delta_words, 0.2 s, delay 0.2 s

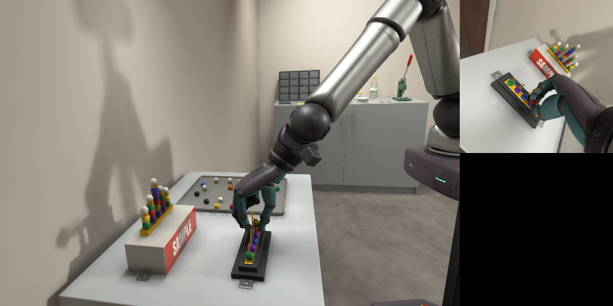R 38 313 573, 0 100 0, -100 0 -5, 7, tips 14 36 124, 24 57 126, 7 59 126, -10 43 56, -22 42 51. Base. Camera 365, -1 26 97, 100 5 0

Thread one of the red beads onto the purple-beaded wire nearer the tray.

R right 0 open 13t500493500i500507500m500507500r500498502l501499503 B500500500
